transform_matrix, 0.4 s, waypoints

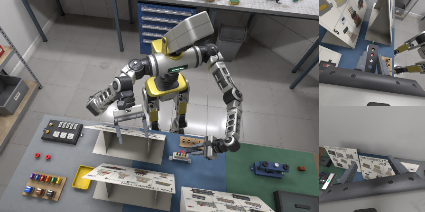R 499 -338 487, 82 -4 -57, -5 -100 0, 89. L 520 -39 181, -32 -64 -69, -89 45 0, 28. Base. Camera 842 -367 1229, -51 19 -84, 31 95 3
right matrix: 0.572 -0.047 0.819 0.499 -0.027 -0.999 -0.039 -0.338 0.819 0.000 -0.573 0.487; gripper: 0.089
left matrix: -0.309 -0.895 -0.322 0.520 -0.621 0.446 -0.644 -0.039 0.720 0.001 -0.694 0.181; gripper: 0.028
base: 0.000 0.000 0.000

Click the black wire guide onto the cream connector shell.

right matrix: 0.572 -0.047 0.819 0.499 -0.027 -0.999 -0.039 -0.338 0.820 0.000 -0.573 0.487
left matrix: -0.309 -0.895 -0.322 0.496 -0.621 0.446 -0.644 -0.086 0.720 0.001 -0.694 0.160; gripper: 0.018
